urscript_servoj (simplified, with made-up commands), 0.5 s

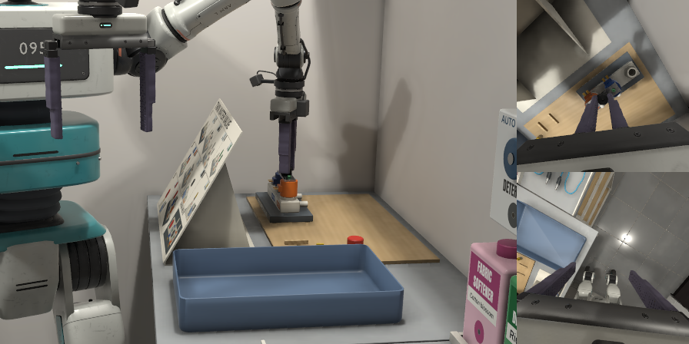R joints 116 6 -91 76 115 -97 72, 440 24 332, 0 0 -100, 0 -100 0, 128. L joints 138 40 90 113 64 48 -103, 24 609 122, 0 0 -100, -65 76 0, 23. Torso joints 384. Base. Camera 1617 -382 566, -84 48 -24, 49 87 2
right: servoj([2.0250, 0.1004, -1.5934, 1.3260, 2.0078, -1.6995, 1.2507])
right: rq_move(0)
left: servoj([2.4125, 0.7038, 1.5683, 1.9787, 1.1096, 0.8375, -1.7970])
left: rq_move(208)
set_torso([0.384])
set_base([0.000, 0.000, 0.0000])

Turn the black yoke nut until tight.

right: servoj([2.0250, 0.1021, -1.5934, 1.3278, 2.0076, -1.6989, 1.2508])
left: servoj([2.4781, 0.7004, 1.5570, 1.9839, 1.0582, 0.7932, -2.0687])
left: rq_move(254)
set_base([0.000, 0.000, 0.0003])
